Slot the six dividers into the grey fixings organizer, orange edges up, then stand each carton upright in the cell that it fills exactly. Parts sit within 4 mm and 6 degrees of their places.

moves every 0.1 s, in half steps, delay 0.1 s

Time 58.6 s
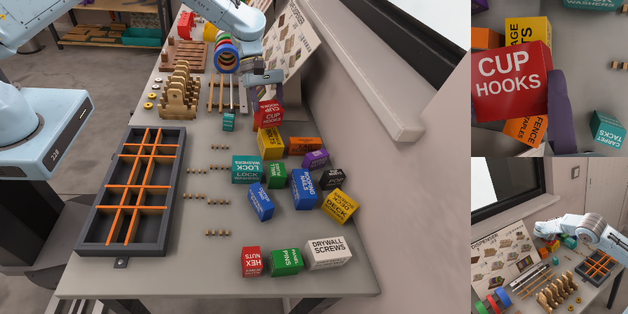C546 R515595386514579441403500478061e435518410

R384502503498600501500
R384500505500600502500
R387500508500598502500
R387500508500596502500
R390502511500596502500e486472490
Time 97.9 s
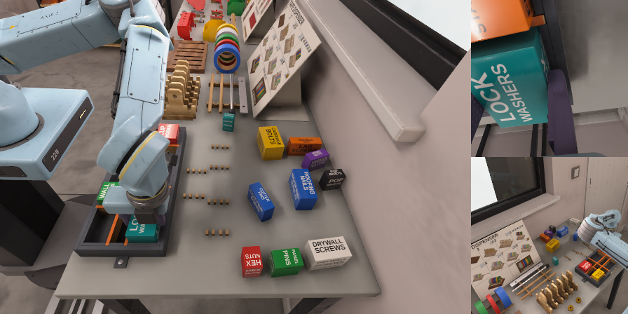C546 R465614314499600500600501502054e450538390

R500504500500500500507
hold
hold
hold
hold
Re497490497
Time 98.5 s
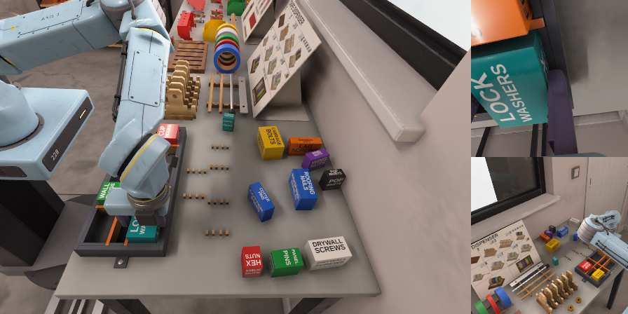C546 R465615314499600500600501502061e450539390

Re489464485
Re483444475
Re479438468
Re477440466
Re476444463
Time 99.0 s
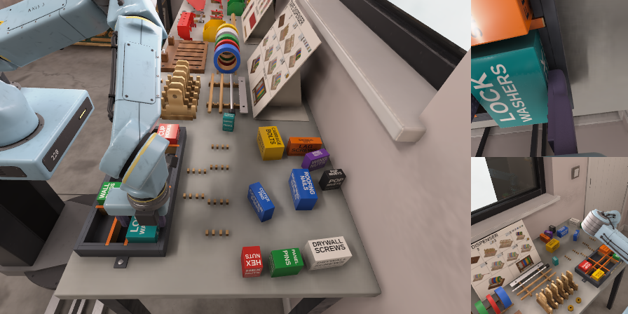C546 R465615314499600500600501502061e447529385

R500498500500502500500e474448461
Re474452461
Re474458461
Re473460459
Re473464459
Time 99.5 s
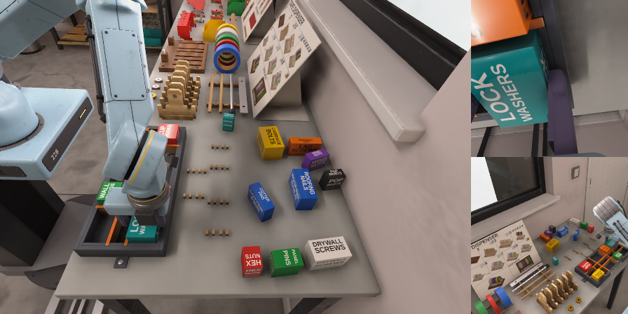C546 R465615314499600500600501501061e440515374

Re473468459
Re475472459
Re475476459
R500498500e475478459
Re474482461
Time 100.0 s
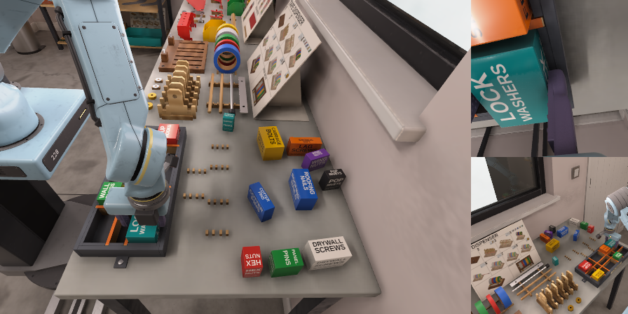C546 R465615314499600500600501501061e433507362

Re478484464
hold
hold
hold
hold
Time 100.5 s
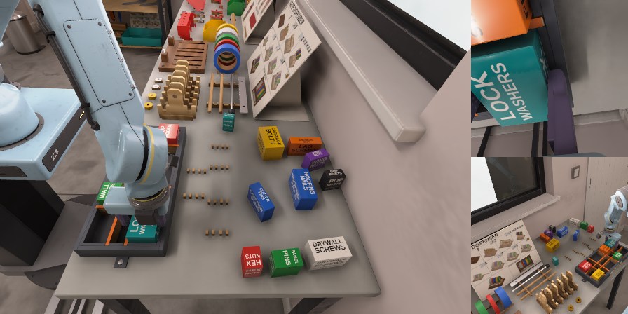C546 R465615314499600500600501501061e429503355

R502482499
R506464499
R510460500502504500500
R519466498504510499497
R543470492513524499500
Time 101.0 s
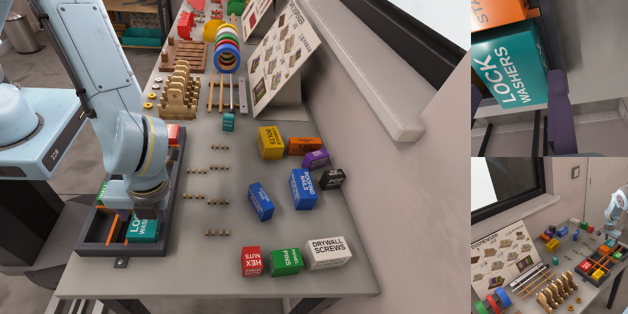C546 R466609314499600501600501500061e427501357

R569472486521540497500
R599484481527554492500
R619492477532566487500
R627498475533570481500
R630500472530572476500
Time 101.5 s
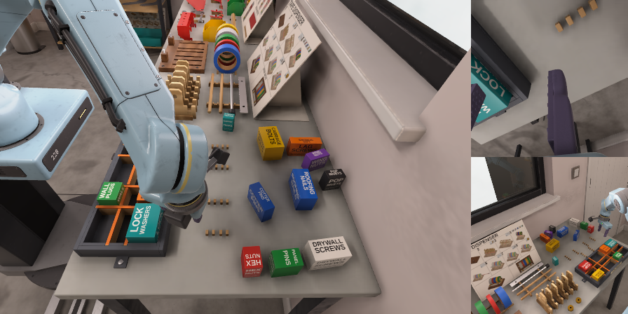C546 R488603310508598519591501459058e434512350

R635498471527574472500
R637498467526574469500
R636496465521572466500
R632498464515572464500
R621504465508568465500
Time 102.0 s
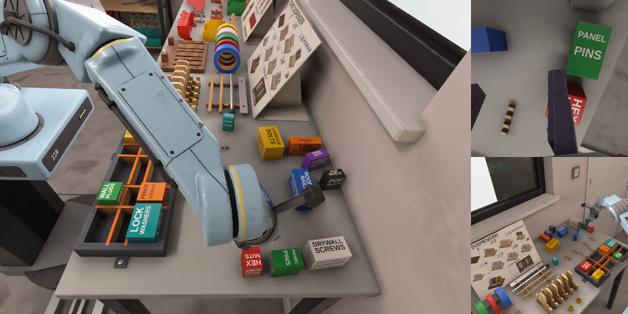C546 R525602303547585524544501410058e442533341

R607514466504560468500
R578522476502544476500
R547524485500526484500
R521514491498514489500
hold
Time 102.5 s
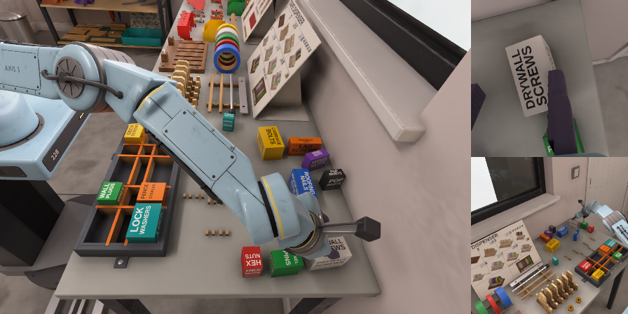C546 R549606296571570500499501400058e447551341

hold
hold
hold
hold
R502500499
hold
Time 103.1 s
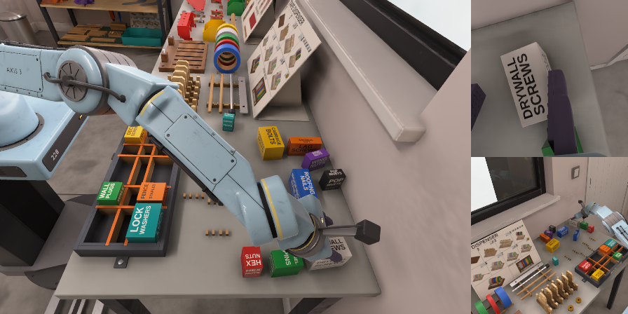C546 R550607296573569498497500400058e447552341

hold
hold
R499510498500498502500
R499520498
R499530498500498500500
